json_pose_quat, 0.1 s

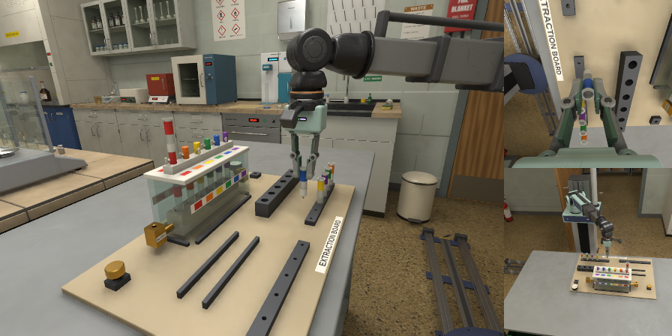R 609 366 1002, 1 1 -100, 100 1 1, 14. Base. Camera 457 888 1193, 44 -84 -32, -89 -45 -3
{"arm": {"position": [0.609, 0.366, 1.002], "rotation": [0.001, -0.702, -0.712, -0.005], "gripper": 0.014}, "base": [0.000, 0.000, 0.000]}

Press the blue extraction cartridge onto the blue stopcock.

{"arm": {"position": [0.668, 0.365, 1.059], "rotation": [0.001, -0.702, -0.712, -0.004], "gripper": 0.000}}
